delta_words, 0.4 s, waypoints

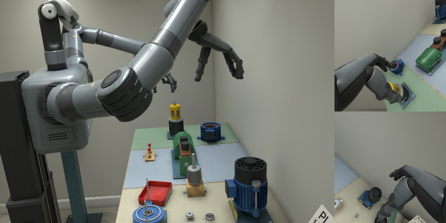R 138 190 940, 0 100 0, 99 0 15, 96, tips 17 -13 122, 29 106 123, 6 107 125, -18 107 121. L -43 379 1604, 3 100 1, -98 3 19, 79, tips 17 1 124, 28 -94 125, 6 -94 125, -13 -40 67. Camera 668, -2 30 95, 100 7 0

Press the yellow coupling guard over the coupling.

R away 1 L left 3 up 1 near 3 tipaway 0t500500500i500500500m500500500r500500500
